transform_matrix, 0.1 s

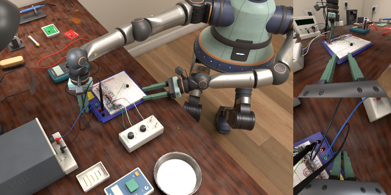R 536 -598 14, 19 2 -98, 26 -96 3, 6. L 418 -379 20, 22 -93 -28, -97 -23 0, 36. Camera 1093 -276 817, -63 -9 -77, -17 98 2
right matrix: 0.946 0.260 0.193 0.536 0.262 -0.965 0.018 -0.598 0.191 0.034 -0.981 0.014; gripper: 0.006
left matrix: 0.066 -0.973 0.220 0.418 -0.271 -0.229 -0.935 -0.379 0.960 0.003 -0.279 0.020; gripper: 0.036

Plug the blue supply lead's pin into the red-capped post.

right matrix: 0.946 0.262 0.190 0.536 0.264 -0.965 0.016 -0.600 0.188 0.035 -0.982 0.010; gripper: 0.008
left matrix: 0.086 -0.971 0.222 0.419 -0.306 -0.237 -0.922 -0.377 0.948 0.011 -0.318 0.006
